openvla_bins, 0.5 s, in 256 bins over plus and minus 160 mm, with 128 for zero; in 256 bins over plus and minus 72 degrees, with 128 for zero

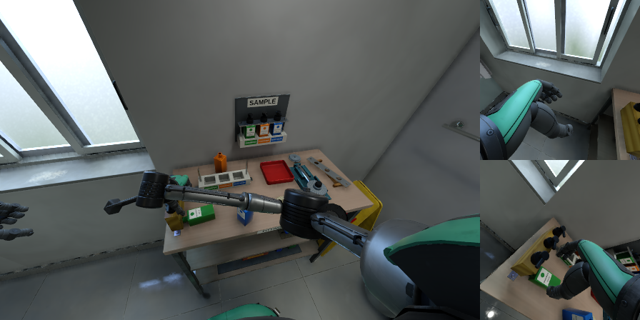R -197 138 535, 15 71 69, -33 -62 71, 68, tips 15 4 124, 24 86 126, 6 89 125, -9 40 66, -21 39 59. L -496 139 362, 34 33 88, 78 42 -46, 64, tips 15 -7 125, 21 -86 125, 4 -86 126, -13 -87 121, -27 -86 109. Base. Camera 600, 1 -76 -65

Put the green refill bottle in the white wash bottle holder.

131 149 147 128 128 128 144 128 134 128 128 125 128 128 126 128 128 128 127 128 128 128 128 128 128 128 128 128 169 128 128 128 128 128 128 128 128 128 128 128 128 128 128 128 128 128 128
